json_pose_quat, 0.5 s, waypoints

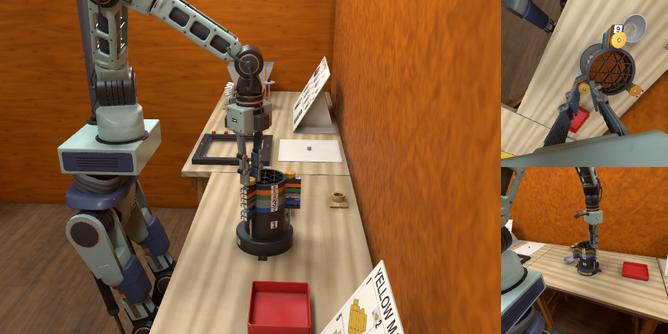R 418 -205 224, 0 0 -100, 67 74 0, 24. Base. Camera 505 -1315 718, -7 92 -39, 100 7 -1
{"arm": {"position": [0.418, -0.205, 0.224], "rotation": [0.001, 0.361, 0.932, -0.001], "gripper": 0.024}, "base": [0.000, 0.000, 0.000]}

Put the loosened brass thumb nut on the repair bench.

{"arm": {"position": [0.418, -0.205, 0.226], "rotation": [0.001, 0.412, 0.911, -0.001], "gripper": 0.034}}
